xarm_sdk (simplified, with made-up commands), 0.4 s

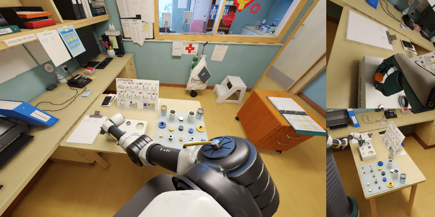R 651 -105 842, 0 0 -100, 98 18 0, 18, tips 15 29 124, 25 63 125, 6 61 125, -10 43 56, -22 42 51. Base. Head -43 45. Camera 54 -59 1561, 52 -48 -71, -68 -73 0
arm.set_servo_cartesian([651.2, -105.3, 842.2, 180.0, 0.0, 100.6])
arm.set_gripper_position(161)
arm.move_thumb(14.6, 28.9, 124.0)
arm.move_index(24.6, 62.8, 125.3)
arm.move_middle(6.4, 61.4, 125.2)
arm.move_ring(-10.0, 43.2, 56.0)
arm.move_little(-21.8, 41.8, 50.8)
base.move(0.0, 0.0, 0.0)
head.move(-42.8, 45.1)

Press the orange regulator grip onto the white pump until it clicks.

arm.set_servo_cartesian([651.3, -103.4, 845.9, 179.8, 0.0, 100.7])
arm.set_gripper_position(44)
arm.move_thumb(14.2, 29.1, 125.0)
arm.move_index(23.9, 62.2, 125.5)
arm.move_middle(5.4, 60.6, 125.3)
arm.move_ring(-10.2, 42.6, 55.6)
arm.move_little(-21.2, 41.0, 51.3)
base.move(-0.2, 0.0, 0.0)
